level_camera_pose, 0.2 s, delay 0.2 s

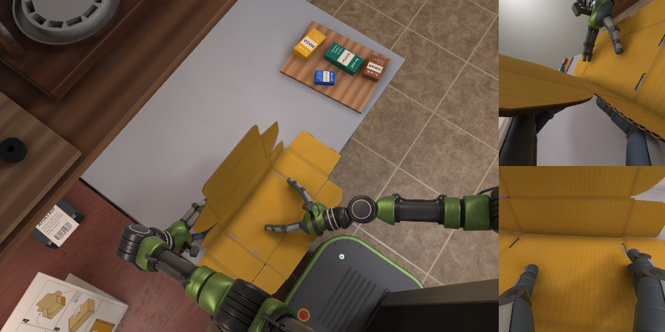R 95 1226 288, -77 46 44, 47 -5 88, 126, tips 0 -75 146, 12 74 147, -12 75 146. L -93 1166 248, 77 26 59, 9 86 -50, 43, tips 0 30 145, 12 -30 147, -12 -30 147. Base. Camera 1994, 0 95 31, 100 0 0
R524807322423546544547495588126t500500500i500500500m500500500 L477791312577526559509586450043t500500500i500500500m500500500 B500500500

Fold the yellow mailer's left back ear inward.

R524809322424547545548493588118t500510504m500485505 L469795299568522570501595469044t500501500
